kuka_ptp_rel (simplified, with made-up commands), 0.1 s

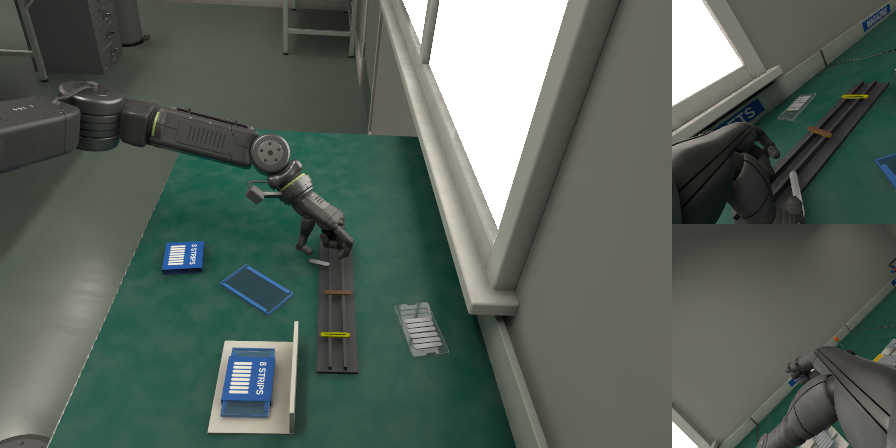R joints 46 42 -32 120 82 -37 74, 486 -30 322, -15 98 -10, 98 16 8, 81, tips 13 -10 103, 18 89 104, 3 90 105, -11 90 102, -24 88 86. L joints 109 133 -114 78 118 -39 -36, 183 721 23, 29 -9 -95, -81 -56 -19, 30, tips 13 -10 91, 13 -69 92, 5 -36 62, -8 -34 55, -18 -33 50. Torso joints 649. Base. Camera 740 303 630, -63 49 -61, 58 81 5

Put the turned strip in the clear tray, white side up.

L: PTP_REL {A1 1.74, A2 0.67, A3 0.19, A4 -0.69, A5 0.47, A6 -2.04, A7 -4.67}
